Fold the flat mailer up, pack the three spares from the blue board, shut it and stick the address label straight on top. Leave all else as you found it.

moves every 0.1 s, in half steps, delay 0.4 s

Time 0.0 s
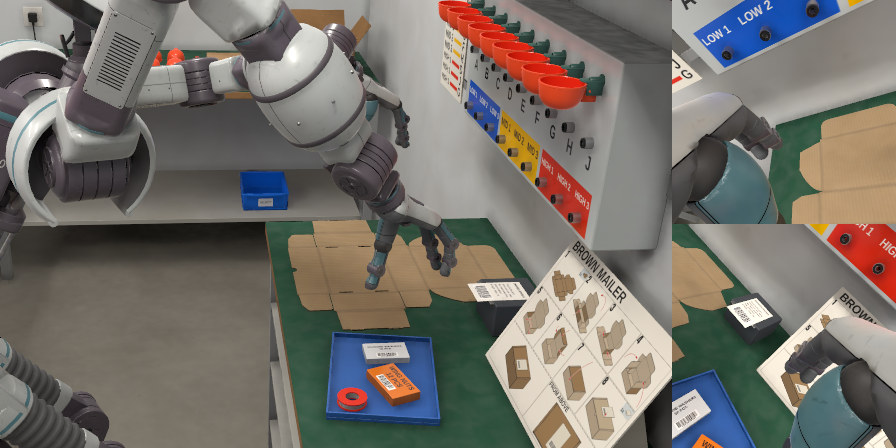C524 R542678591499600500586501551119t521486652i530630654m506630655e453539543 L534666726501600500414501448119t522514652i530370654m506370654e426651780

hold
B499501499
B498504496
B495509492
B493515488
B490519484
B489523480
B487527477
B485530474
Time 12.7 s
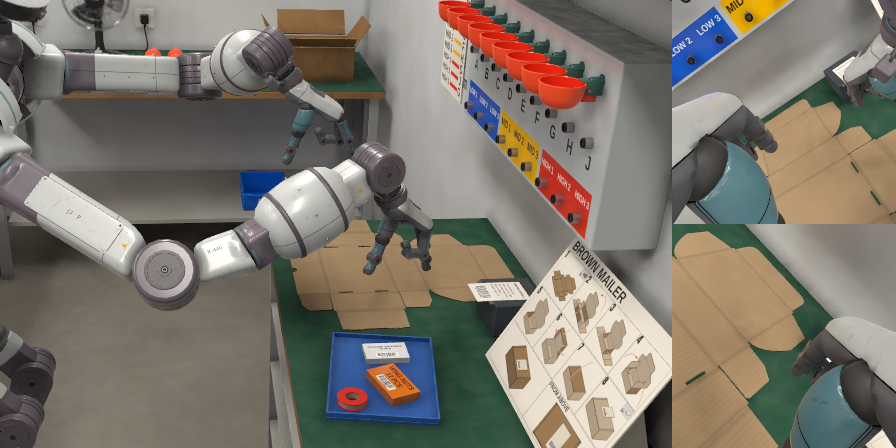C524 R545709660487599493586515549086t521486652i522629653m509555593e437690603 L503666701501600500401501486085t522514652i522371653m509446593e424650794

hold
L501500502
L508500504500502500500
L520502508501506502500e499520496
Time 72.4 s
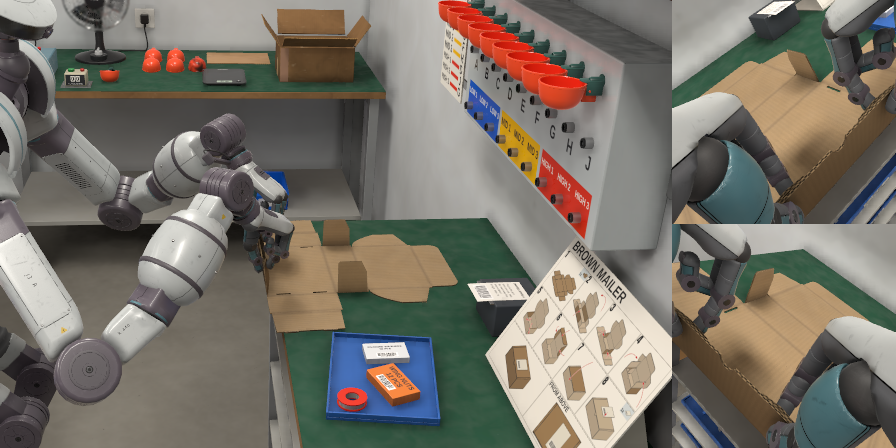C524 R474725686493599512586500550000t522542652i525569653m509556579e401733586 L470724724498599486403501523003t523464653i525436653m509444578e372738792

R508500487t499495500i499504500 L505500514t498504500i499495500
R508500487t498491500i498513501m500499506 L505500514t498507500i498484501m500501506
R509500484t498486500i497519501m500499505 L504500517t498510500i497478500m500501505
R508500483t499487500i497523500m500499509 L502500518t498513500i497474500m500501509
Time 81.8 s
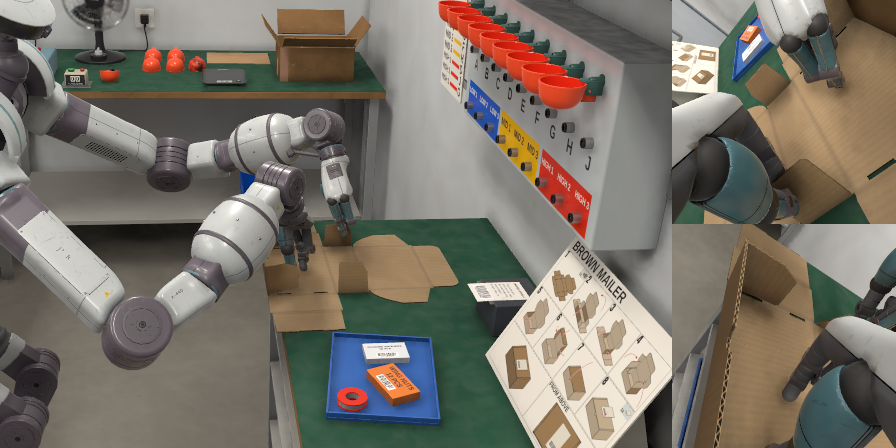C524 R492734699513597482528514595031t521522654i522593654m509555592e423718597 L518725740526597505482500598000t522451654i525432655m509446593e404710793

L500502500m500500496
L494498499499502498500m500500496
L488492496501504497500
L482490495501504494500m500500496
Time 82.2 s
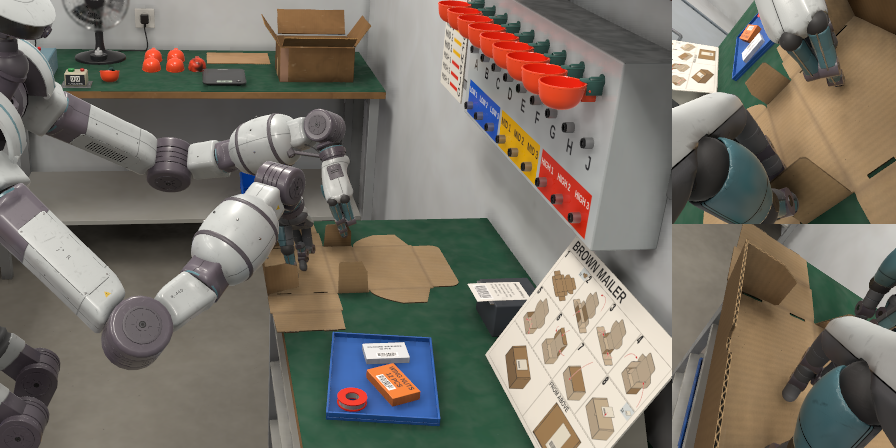C524 R492734699513597482528514595031t521522654i522593654m509555592e423718597 L518725740526597505481500598000t522449653i526432655m509446588e404710793

L476490492501504494500
Ri499511502 L468490492500506493500
L460492491500508493500t505473488m500499498
L448496487501508490500
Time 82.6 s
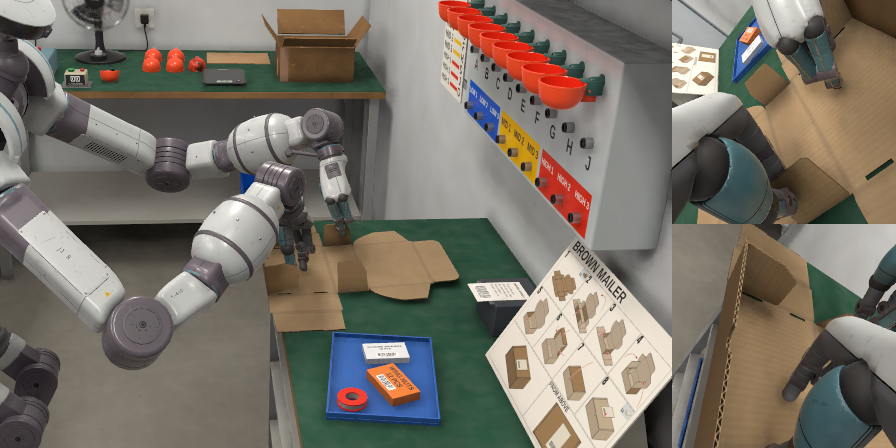C524 R492734699513597482528514595031t521522654i522592654m509555592e423718597 L517724739528596505483500598000t521449653i525432655m509446583e402711795

Ri499512501 L444504485501508490500
Ri499513500 L447512485500510493500
L454520485500510493500
L458526487498510494500
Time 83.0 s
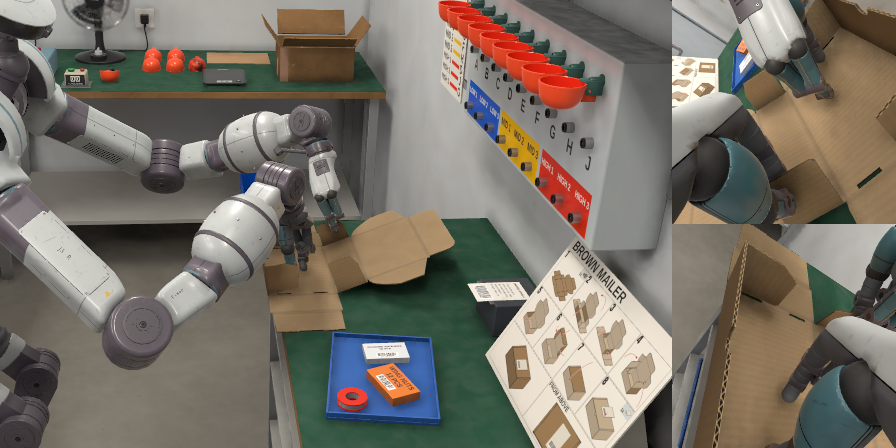C524 R492733699513598482528513595030t521522654i522592655m509555592e423718597 L511721739534594505486500599000t520449652i525432655m509445580e398714797

L462532487499508496500
Ri499513501 L468536488499508498500
L475540488499508498500t508473489
L486540490
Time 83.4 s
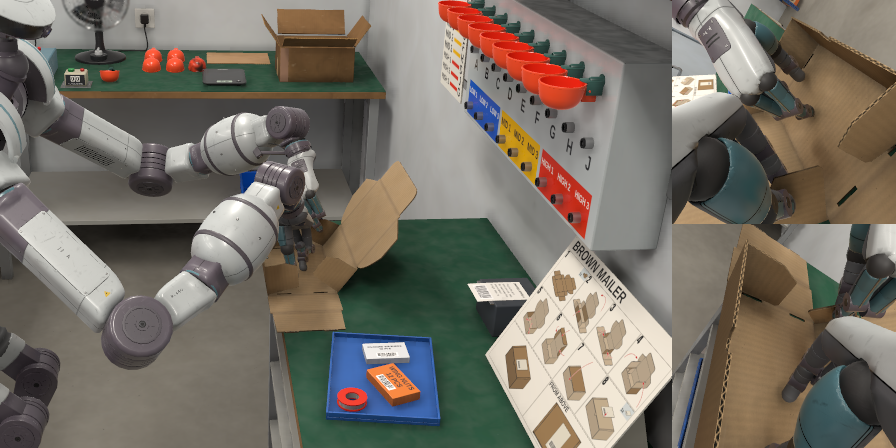C524 R492733699513597482528514595031t521522654i522592655m509555592e423718597 L501721737544590505491499600000t519449652i525431655m509445579e387720803

L494536492
Ri499512500 L502526496
Lt502472488i505529487
hold
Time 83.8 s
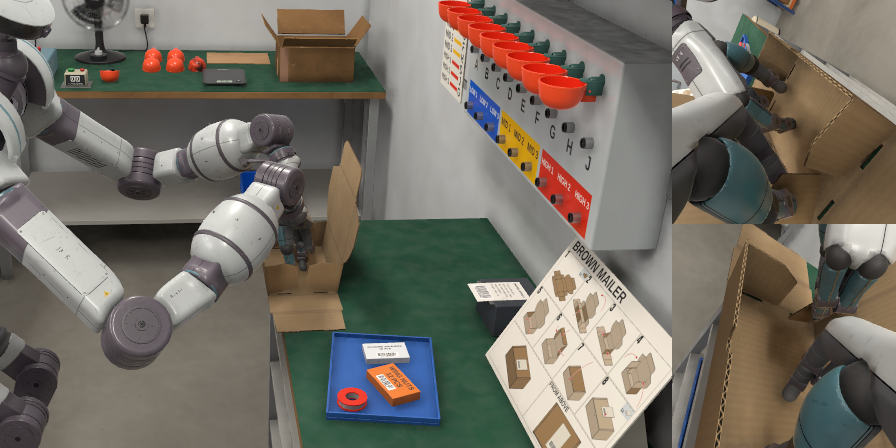C524 R492733699513597482528514595031t521522654i521593655m509555592e423718597 L495725735548587503494500600000t521449653i524430655m509445579e381723805

hold
R504476502 L503516498499502503500
R503434501 L503508498500500500500
R500402500497498499500i500499500 L502506499
R489404495499496498500i501491500
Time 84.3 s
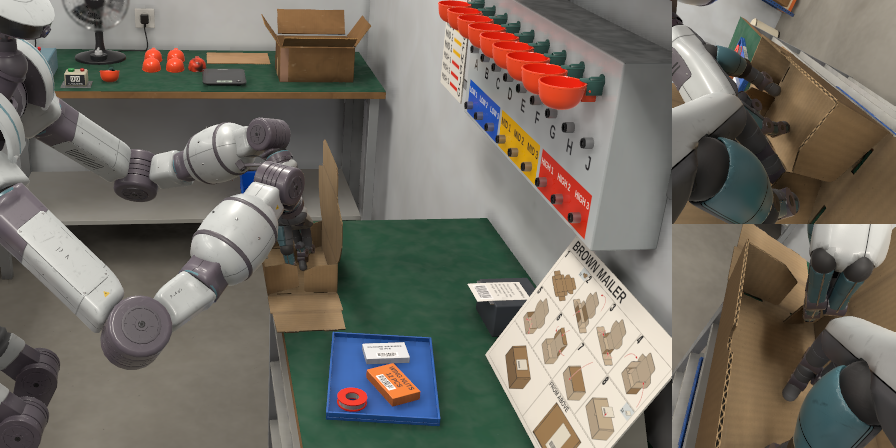C524 R491733698514597482528514595031t521522654i521594655m509555592e423718597 L494726735549587503494500600000t523449653i525430655m509445579e380724805

R463432484502492489500i501490500
R438468472504486481500i501493500
R421490462508480476500
R414500459508478473500
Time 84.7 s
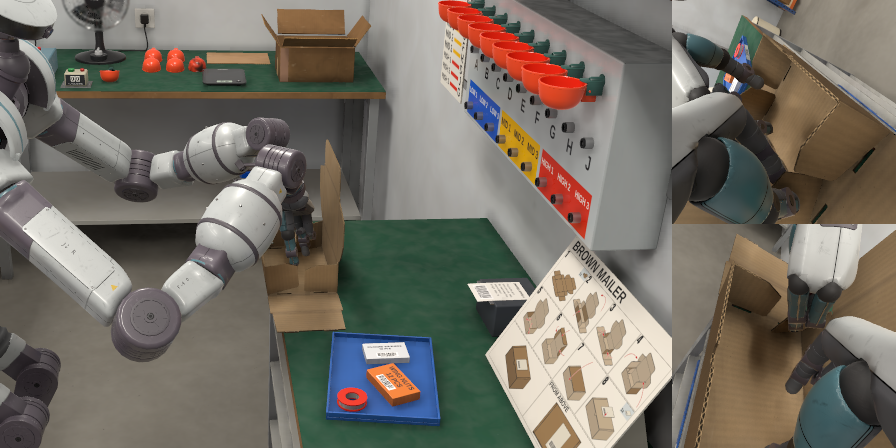C524 R491719699514597481527515595036t521522654i521602655m509555592e429711598 L494726735550587503493500600000t523449653i525430655m509445579e380724806

R412506458508478473500 L504510492501494502500
R418514461508478473500 L505510487501486502500
R443534461509480470500 L508510483499480503500
R468556464509482470500 L509510482499478503500
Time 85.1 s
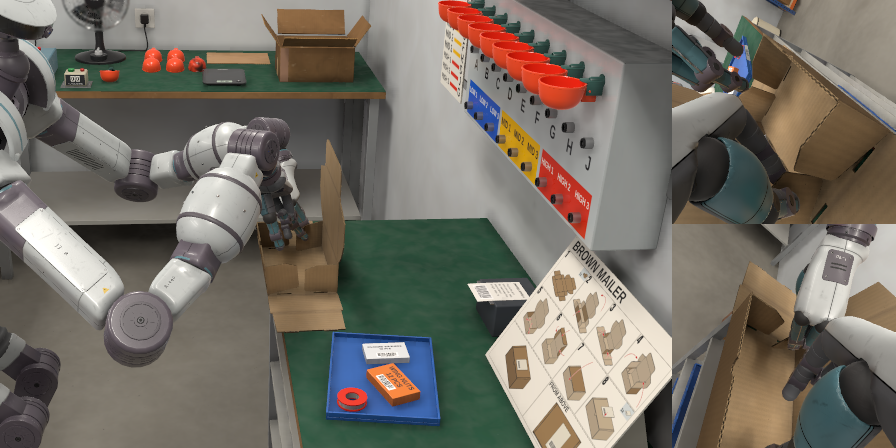C524 R479712693530595487518508598032t521522654i522594655m509555592e419714583 L494726735549587503494500600000t523449653i525430655m509445579e380724805

R497564463509484470500 L511510481501476502500
R518560459511486471500 L511510481500474500500
R531540438509492474500 L512510482500474500500
R531520417506498477500 L510510486501476502500e506518469
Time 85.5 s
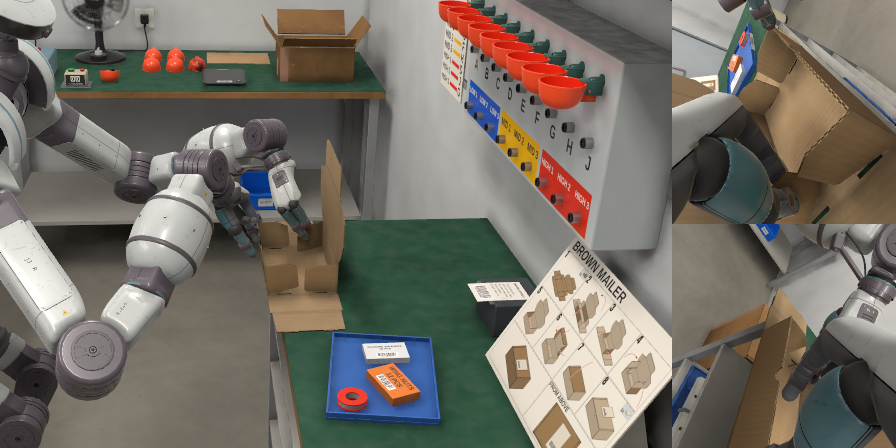C524 R465714686549587497505500600032t521522654i522593655m509555592e406717569 L495726734549587508484500599000t523449653i525430655m509445579e380725804

R516512402504500485500 L509510492501486502500
R502516395503500493500
R501518393
R507524396
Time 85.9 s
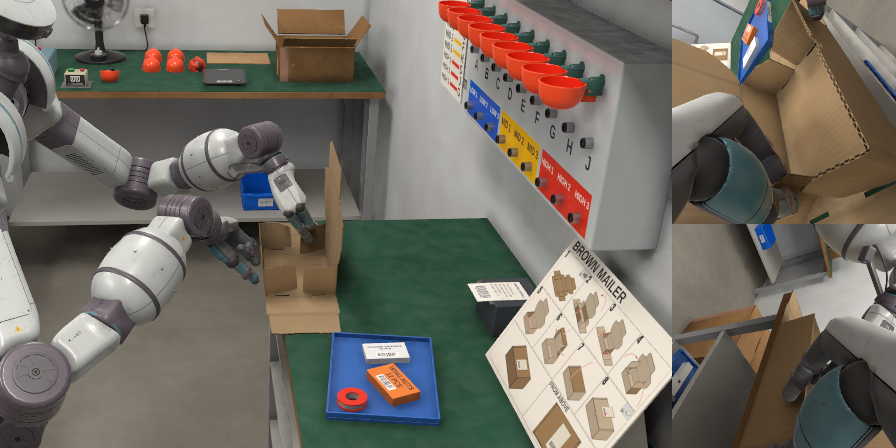C524 R468725677565576508495493600032t521522654i522593655m509555592e386717553 L497726731547587516466501594000t522449653i526431655m509445579e381728799

R513524402
R515524411
R513520426
R511518444
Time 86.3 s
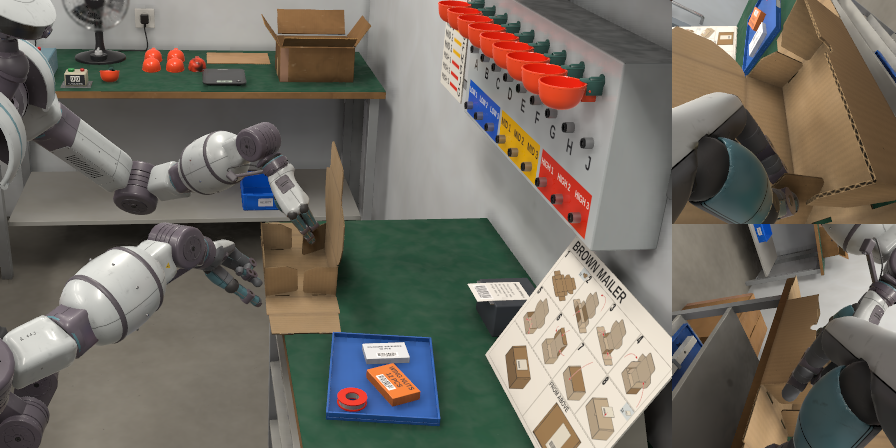C524 R470727656570571510495491599032t521522654i522593655m509555592e372700533 L497726730545587519460501592000t522449653i526431655m509445579e382729797

R506510469
hold
R502502499
hold
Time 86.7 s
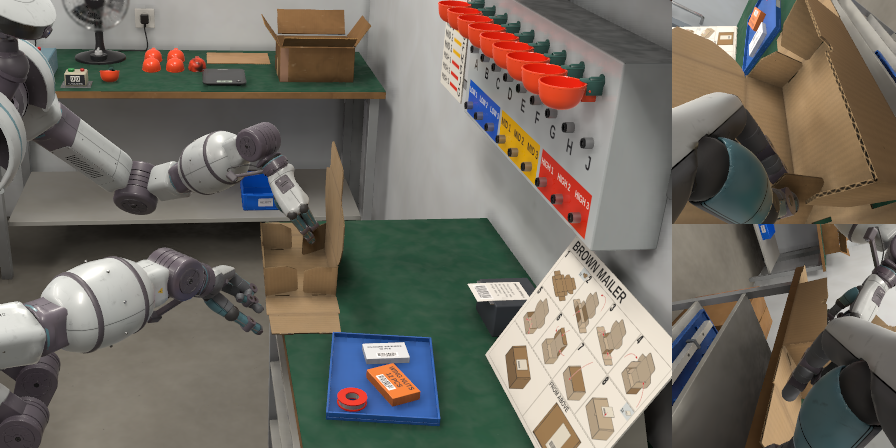C524 R472732636570571510495491599032t521522654i522593655m509555592e364677521 L497726730545587519460501592000t522449653i526431655m509445579e382729797

R502508499 L502512499
R499542496500504500500 L502518499
R503576493500508500500 L502526499
R528576498503506501500 L503532501
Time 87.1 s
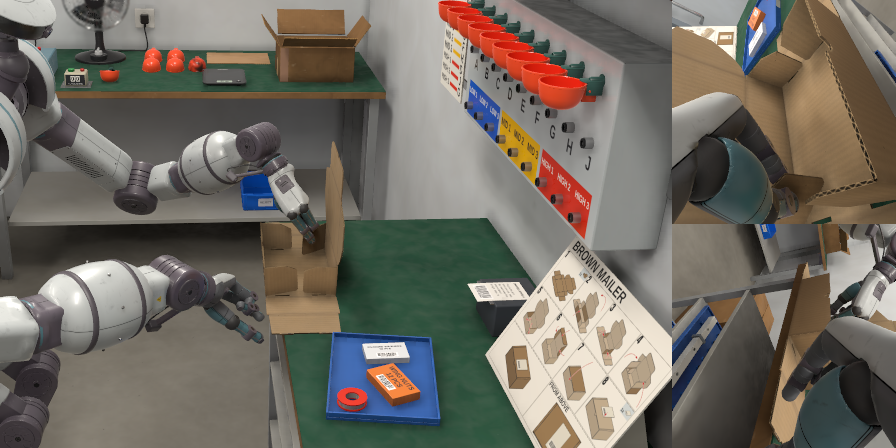C524 R473733634570571510495491600032t521522654i522593655m509555592e363675521 L497726730545587520460500592000t522449653i526431655m509445579e382729797

R553550503507502500500 L506534501
R546500503516500502500
R520456501522500504500e504474492 L506534501
R507430500526498507500e491472487
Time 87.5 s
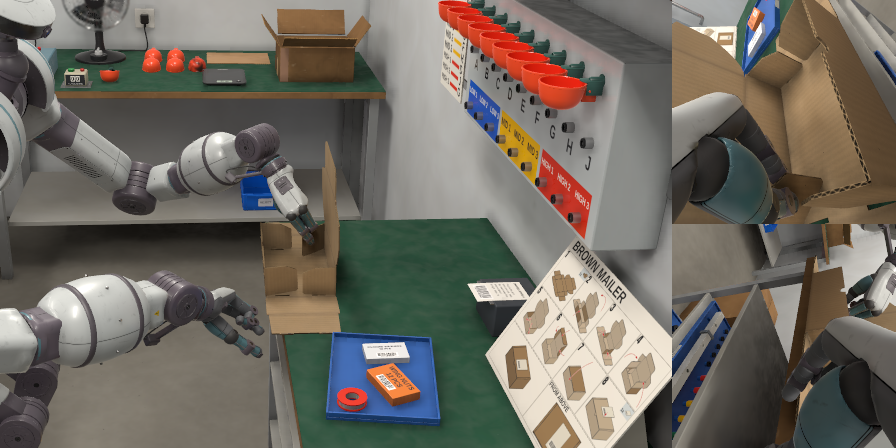C524 R473743633570571508498491600032t521522654i522593655m509555592e362680522 L497726730546587519460501591000t522449653i525431655m509445579e381730797

R506428508531496510500
R513430520532496515500i499500499
R520428530531492520500
R523432545524486525500
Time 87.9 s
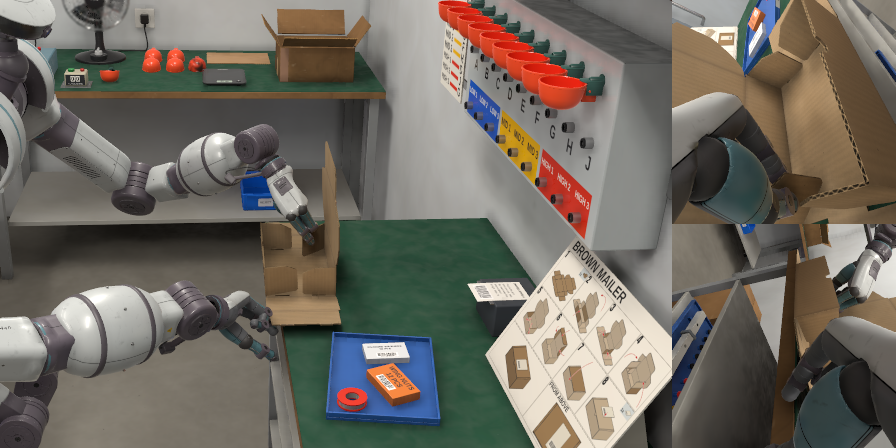C524 R479737634569571518499476597032t521522654i522593655m509555592e364682523 L497727730546586519460501591000t522449652i525431655m509445579e380730797

R527436559516482528500i499502500
R531442575505480528500e590556558
R533448584495480528500i499503500e605572581
R532460587488484522500e606568590
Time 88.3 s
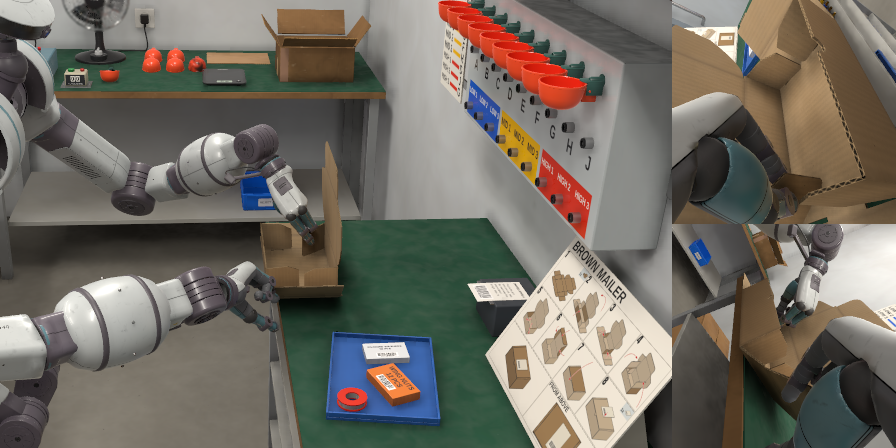C524 R480724639559573534498458591031t521522654i522592654m509555592e365685524 L497727730546586519460501591000t522449652i525431655m509445579e380730797

R531476585485488517500e602540580
R528492580487490513500
R523506576491492511500i499501501
R515524569495492511500i499502501
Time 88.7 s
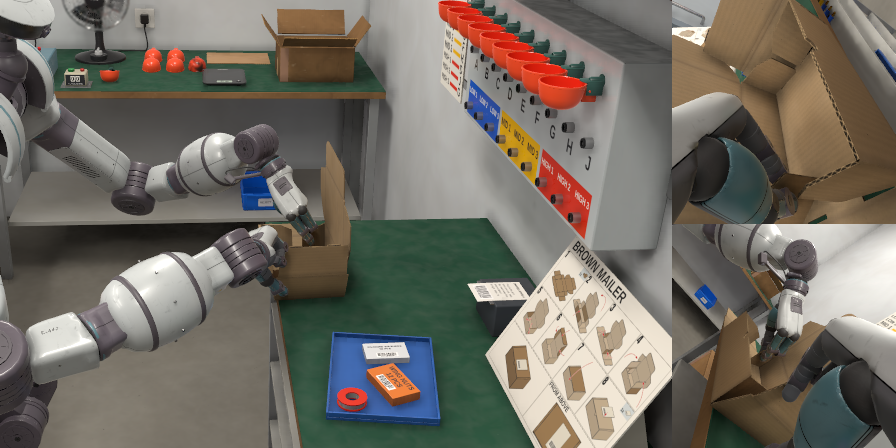C524 R485712657537583542493457590031t521522654i522593654m509555592e387701541 L497727730546586520459501591000t522449652i525431655m509445579e380730797

R511536560498492508500
R510530539i499504500
Ri499504500
Ri499504500
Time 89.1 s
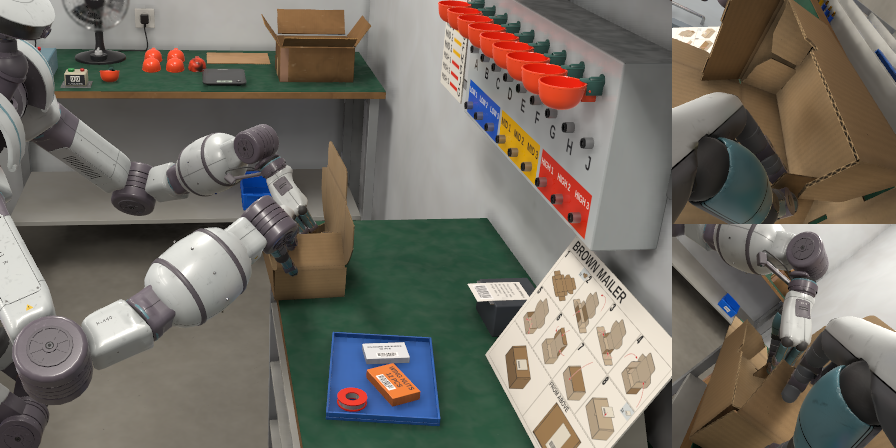C524 R488711670529588538490463592030t521522654i522591654m509555592e400704551 L497727730546586520459501591000t522449652i525431655m509445579e380730797

hold
R504508502499498503500i499502500 L506532501
R510524508499492506500 L504520499
R515540512497484507500 L503508501
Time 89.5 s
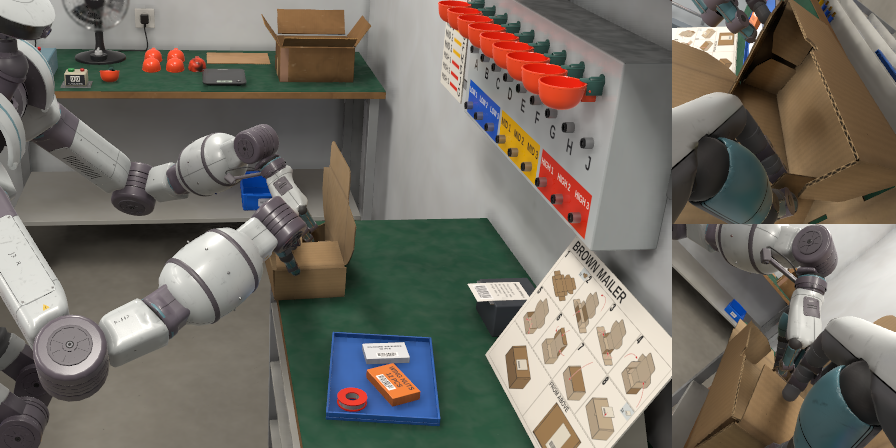C524 R489715677525589539489463592032t521522654i521594655m509555592e405707558 L497727730546586519460501591000t522449652i525431655m509445579e380730797

R516538506499486506500i499500500 L503506498
R510522501497494502500i500498500
R503514501484500498500
R499514506471500496500i500496500
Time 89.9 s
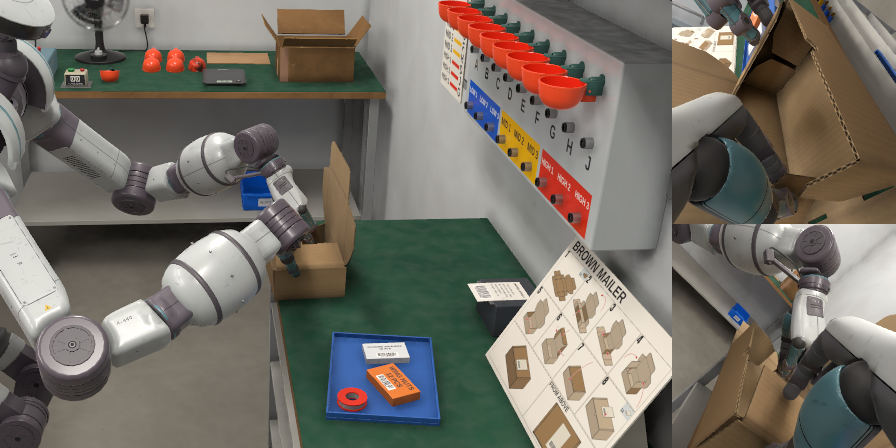C524 R490719678521589540484463591033t521522654i521596655m509555592e407709561 L497726730546587520460501591000t522449653i525431655m509445579e381730797

R499514510462500494500i500496500 L502508499
R499514510461500492500i500496500
R499514510461500492500i500496500
R499514510464500493500
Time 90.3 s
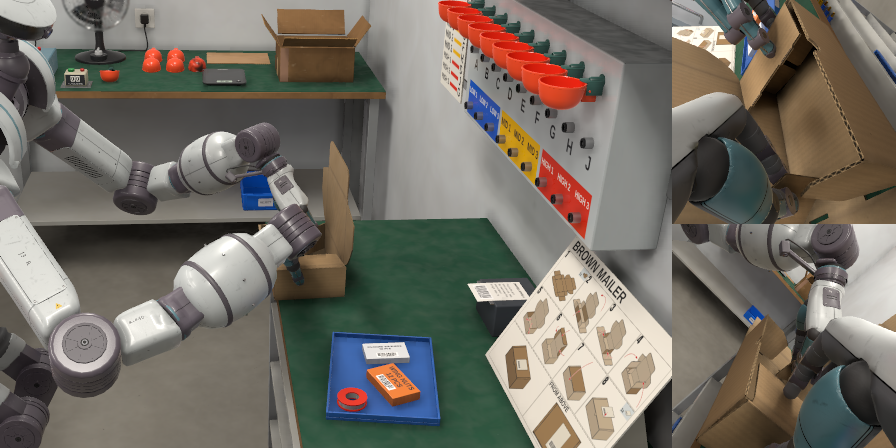C524 R491722678520593532482472594033t521522654i521596655m509555592e410707564 L497726730545587520460500591000t522449653i526431655m509445579e381729797

R500508507475500495500e527476515
hold
hold
Ri500500499
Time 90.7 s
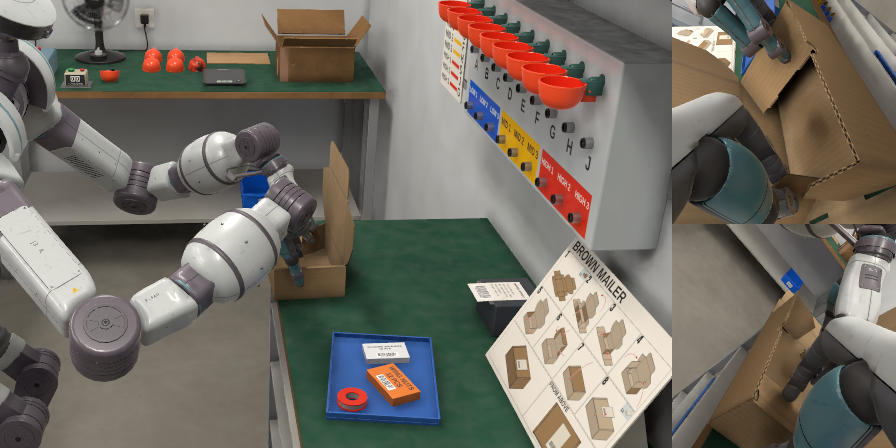C524 R491725679525597506481499598031t521522654i522592655m509555592e419700568 L497726730545587520460500591000t522449653i526431655m509445579e381729797

R502504499i500501499
R501506502493500500500
R499508506479500497500 L501508497
R499508510467500494500
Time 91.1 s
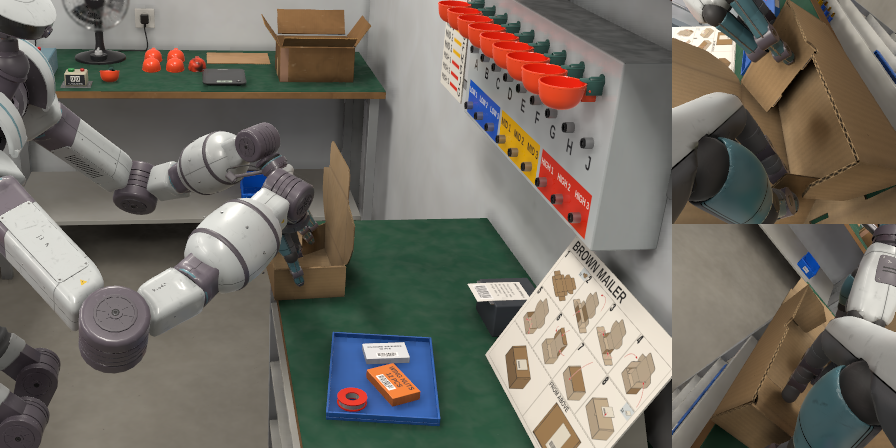C524 R491725679526596501481504598031t521522654i522592655m509555592e420699568 L497726730545587520460500592000t522449653i526431655m509445579e381729797

R499508510461500492500
R500508507461500492500
R501508504461500492500
R501508504462500494500i499500501
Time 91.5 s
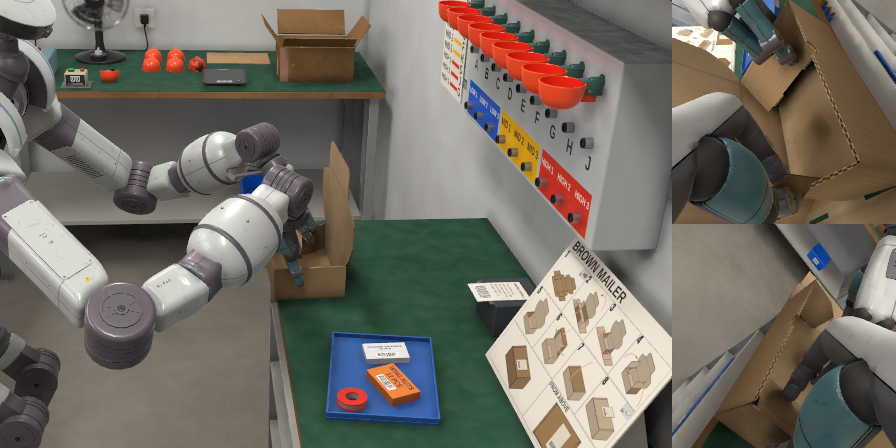C524 R490726680529595489481517597031t521522654i522593654m509555592e424696572 L497726730545587520460500591000t522449653i526431655m509445579e381729797

R501508504465500495500
R501506504467500494500
R501506504467500494500i500499500
R501506502472502495500
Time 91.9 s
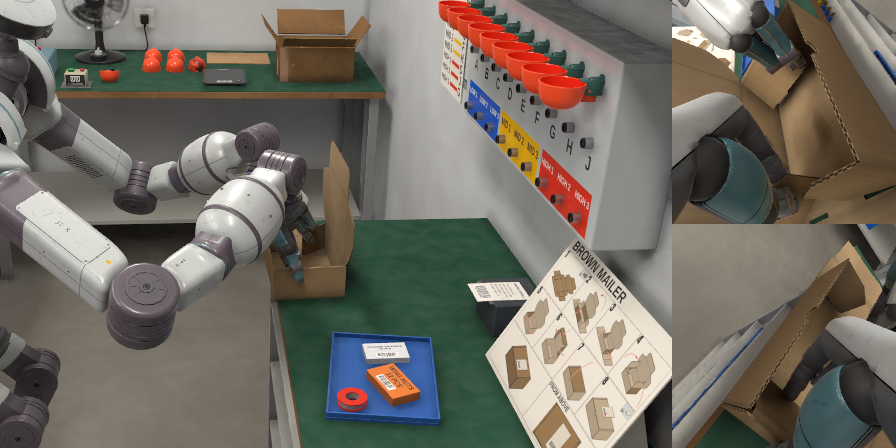C524 R490727680533588467482540590031t521522654i522593654m509555592e430693578 L497726730545587520460500591000t522449653i526431655m509445579e381729797

R501504502484502498500
R500502500494500499500t500502499
hold
Rt500503499
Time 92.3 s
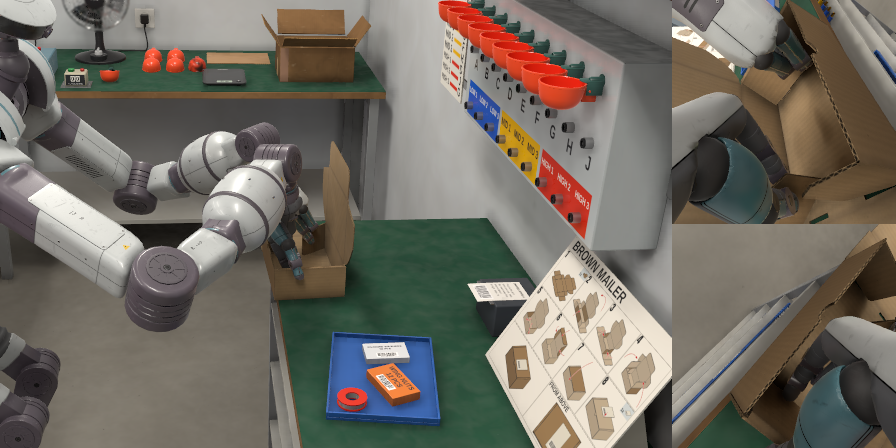C524 R491728680537575446485563576033t521521654i521594655m509555592e438688589 L497726730545587520460500591000t522449653i526431655m509445579e381729797

Rt500501500i500495500
Ri501494500
Ri501493500
Rt500501500i501493500
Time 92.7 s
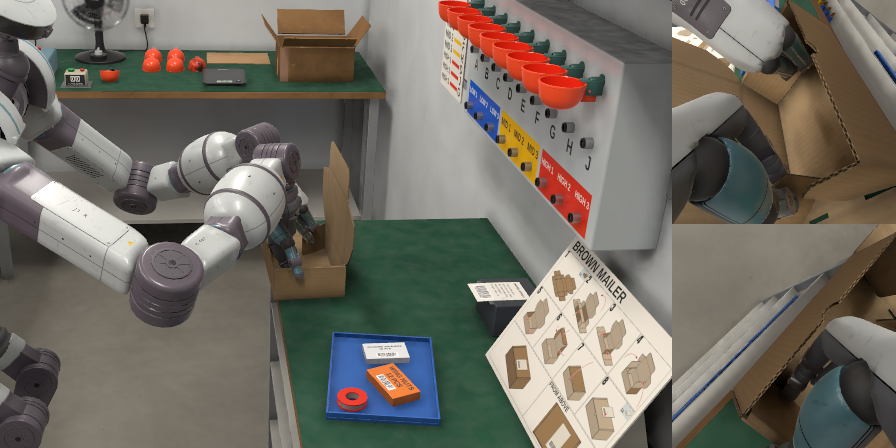C524 R491728679538574444486564575033t521521653i521594655m509555592e438688590 L497726730545587520460500592000t522449653i526431655m509445579e381729797

Ri501493500
Ri501492500
Ri501492499
Ri501491499
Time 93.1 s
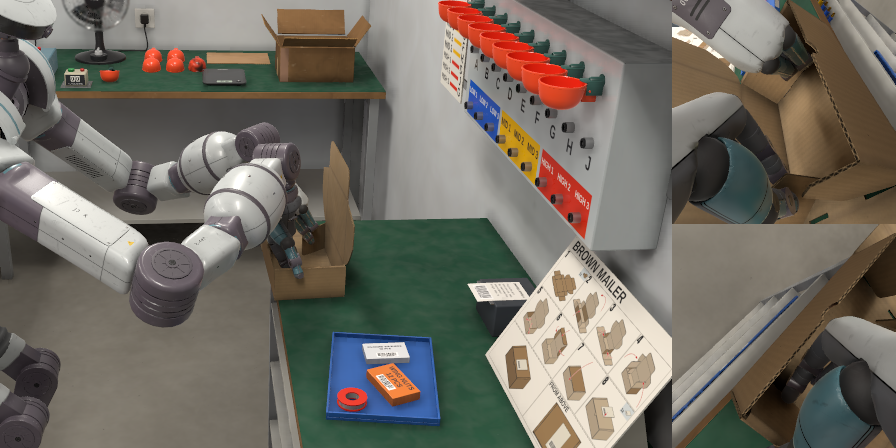C524 R490728680538574444485564575031t521521653i522589655m509555592e438688590 L497726730545587520460500592000t522449653i526431655m509445579e381729797

Rt500505500
Rt501510499i502489498m500500498
Rt500508499i501492498m500500497
R502500496t500510499i501490498m500500497
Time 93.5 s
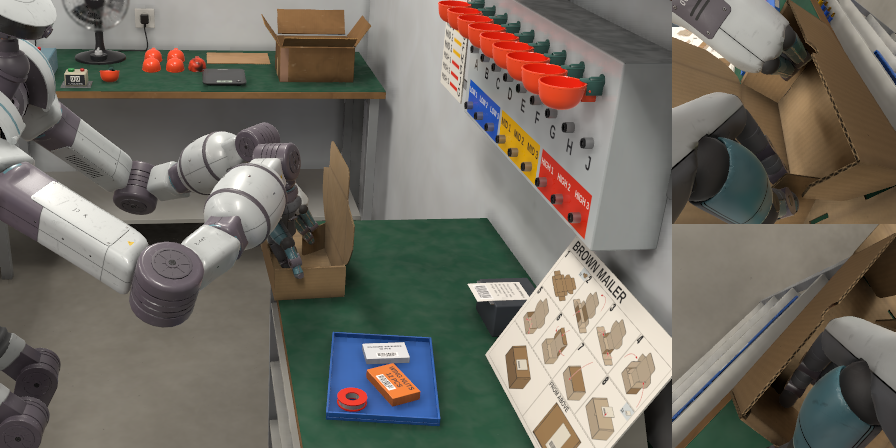C524 R490728680538574444485564575029t521520653i523584655m509555592e438688590 L497726730545587520460500592000t522449653i526431655m509445579e381729797

R503498493i501489498m500499497
R503498493t501511498i502488497
R503498493
R503498493
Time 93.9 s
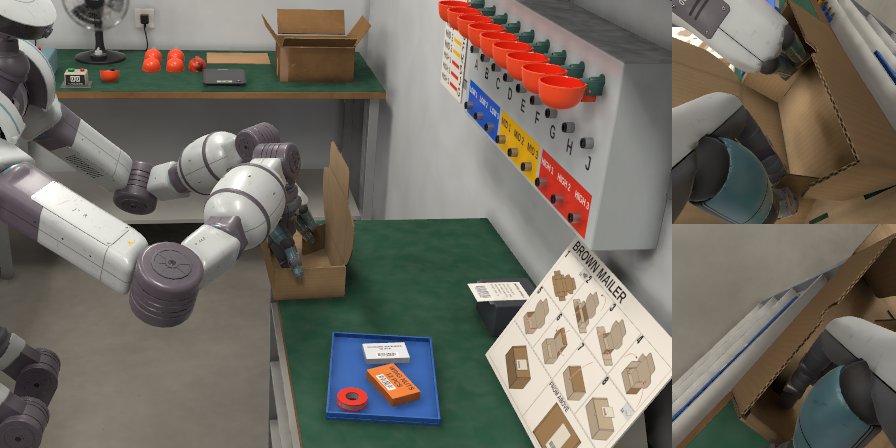C524 R490728680538574444485564575027t522522653i523582655m509555590e438688590 L497726730545587520460500592000t522449653i526431655m509445579e381729797

R503498493t500509499m500500498
R503498493
R503498493t500510499i502488497
Rt500511498i502486496
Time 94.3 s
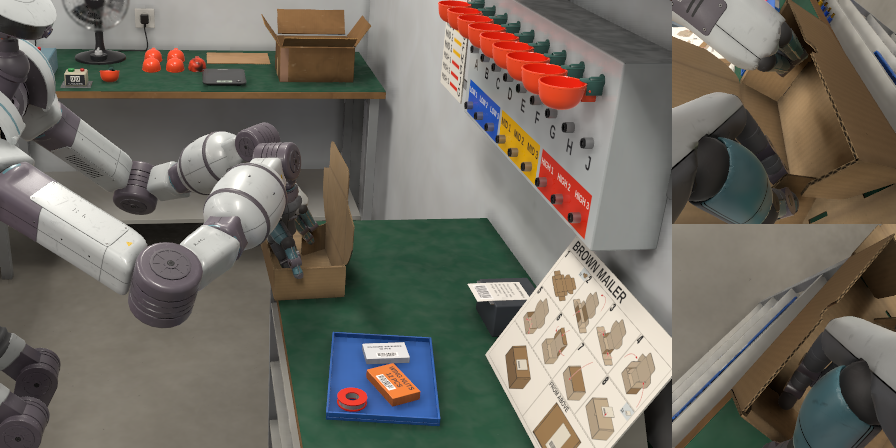C524 R491727679537575445485564576023t522524653i523581655m509554588e438688589 L497726730545587519460500592000t522449653i526431655m509445579e381729797

R502498496
R502498496t499512498i502485496m500501499
hold
Rt500513498i503484496m500500499
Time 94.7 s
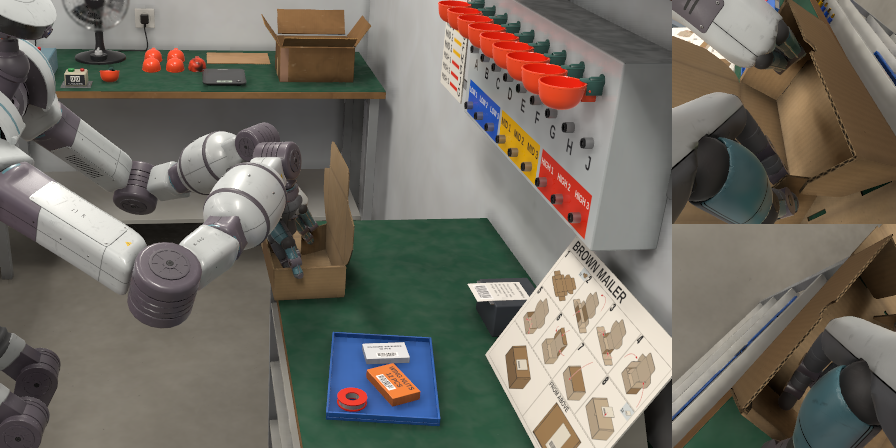C524 R491727678537575445485563576021t523526653i523581655m509554586e438688588 L497726730545587519460501592000t522449653i526432655m509445579e381729797

Rt500513497i503483495m500500499
Rt500514497i503483495
Rt500517496i503480494m500500498
hold
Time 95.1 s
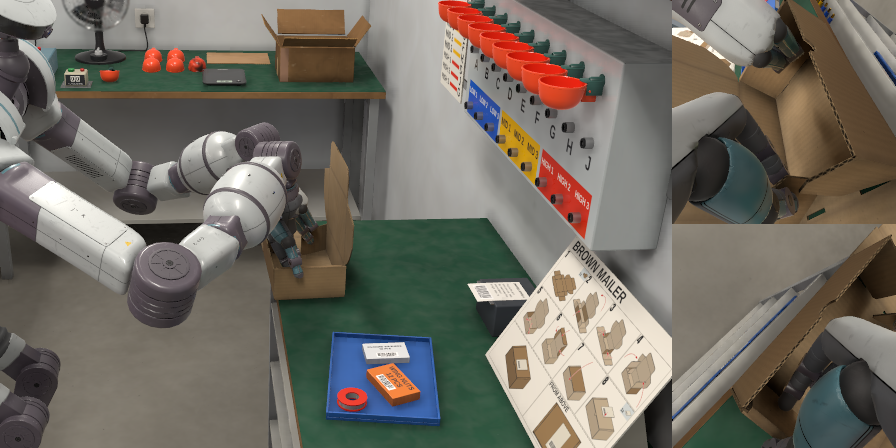C524 R491726678537575445485563576020t523527653i523580655m509555585e438687588 L497726730545587519460501592000t522449653i526432655m509445579e381729797

Rt500519496i503481494
Rt500520496
Rt500521495i503484494m500501499
hold
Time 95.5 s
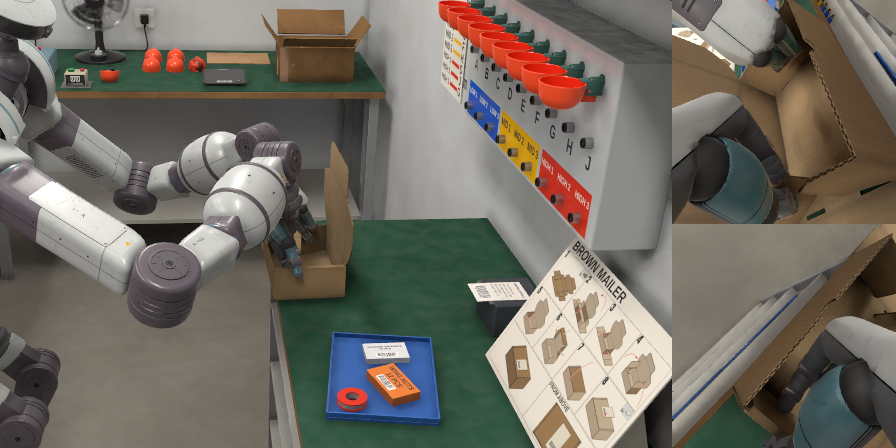C524 R491726677537574445485564576015t523529653i524575654m509555583e438687588 L497726730545587519460501592000t522449653i526432655m509445579e381729797

Rt500520494i503485494m500500499
Rt500520494i503485494m500500499
Rt500523494i503483494
Rt499523493i502482493m500500498
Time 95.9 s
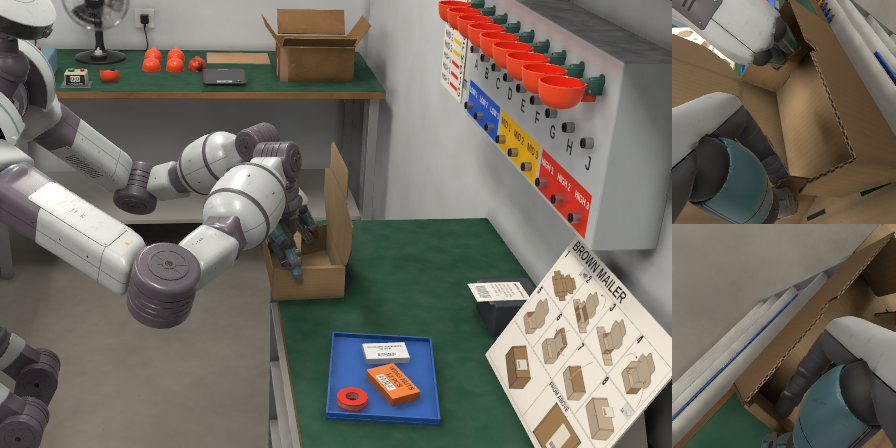C524 R491726677537574444486564576008t524533652i525568653m509555582e437687588 L497726730545587519460500592000t522449653i526432655m509445579e381729797

Rt499525493i502481493
Rt500526492i503481492
hold
hold
hold
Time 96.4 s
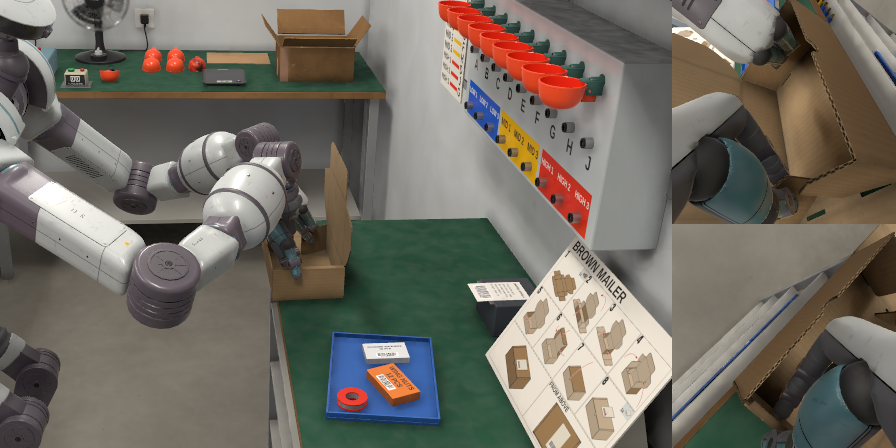C524 R491726677537574445486564576007t524534652i525567653m509555580e437687588 L497726730545587520460500592000t522449653i526432655m509445579e381729797

R503504501511500502500t500527491m500501499
R502506496526500507500
R501506494533500506500e470514452
R503506493536500507500
R502506496536500507500t502525492i504479491
R502504496534498508500
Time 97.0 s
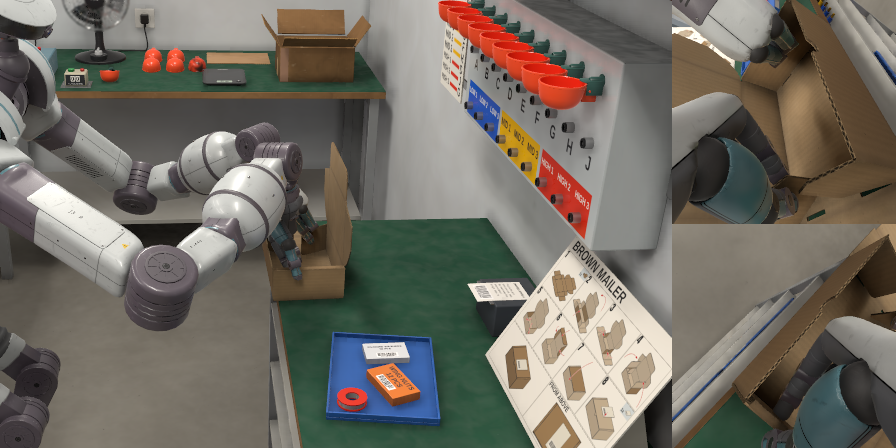C524 R491726677536578449485559580006t524535652i525567653m509556579e437688586 L497726730545587519460501592000t522449653i526432655m509445579e381729797

R503506493536498507500
R503506493536500507500t503525492i504479491
R503506493536500507500
R503508493536500507500
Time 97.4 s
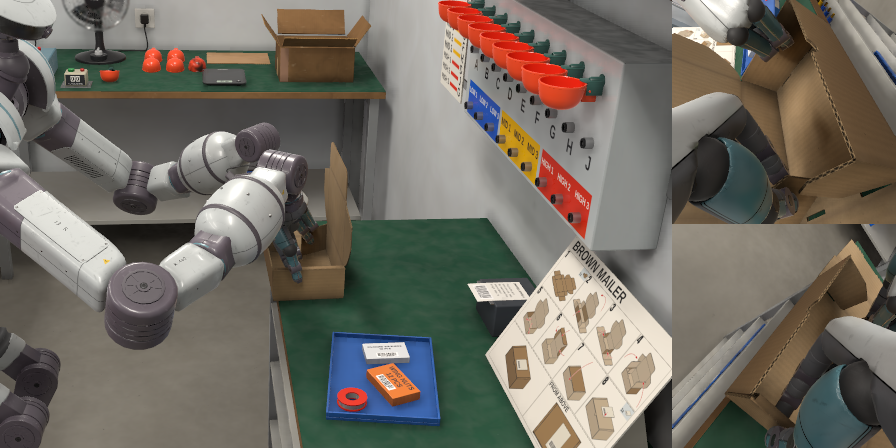C524 R491726676532590471482535592002t523539651i525565653m509556579e430691576 L497726730545587519460500592000t522449653i526432655m509445579e381729797

R503508493539500508500
R504510495539500508500t504522493i505477489
R504510495537498509500
R504512495534498508500
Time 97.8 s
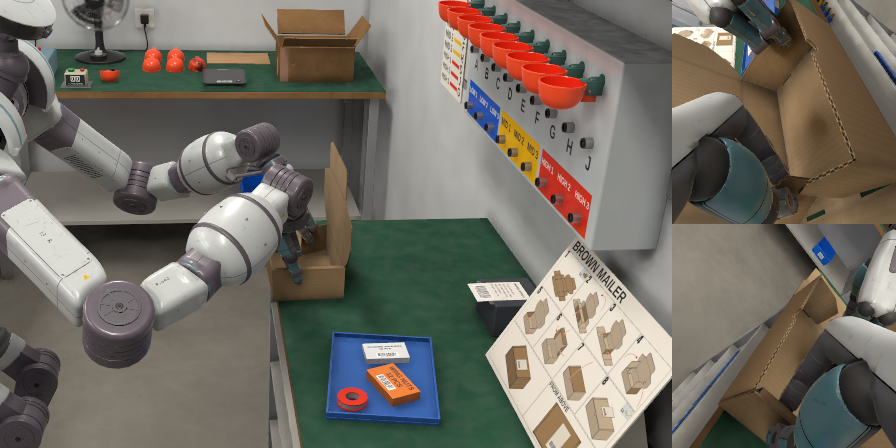C524 R491726676527596495481510598000t522541651i525565654m509556579e422696568 L497726730545587519460500592000t522449653i526432655m509445579e381729797

R503522498522500504500
R501534502 L502506499
R501544504503500501500t503518494i505475488
R502554506
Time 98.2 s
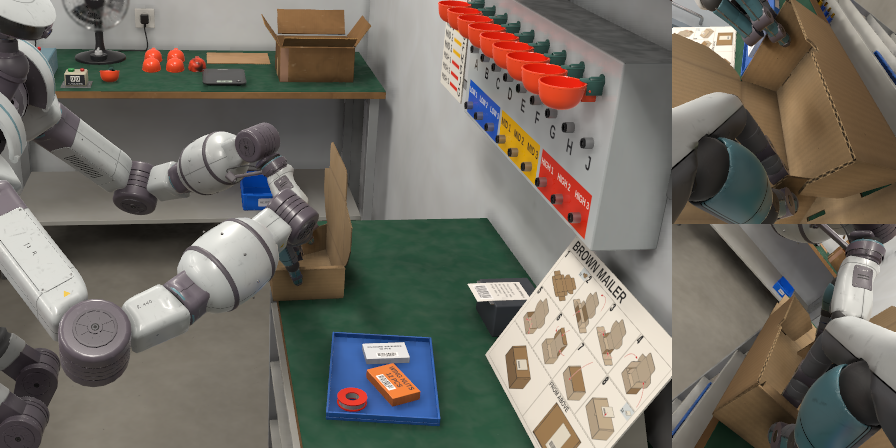C524 R491725675522595521481484597000t522543650i525566654m509556579e413702563 L497726730545587519460500592000t522449653i526432655m509445579e381729797

R503560505e492516506
R503560505e493514504
hold
R502540506
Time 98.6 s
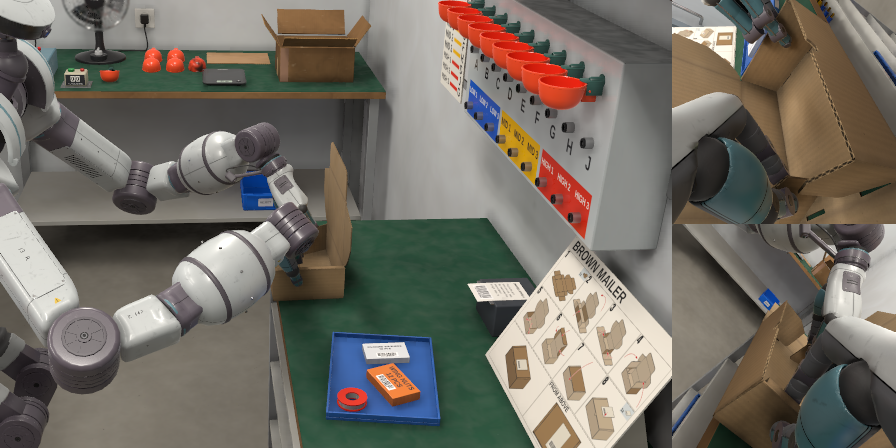C524 R491727675522594528482476595000t520544650i525567654m509556579e409706561 L497726730545587520460500592000t522449653i526432655m509445579e381729797

hold
hold
hold
hold
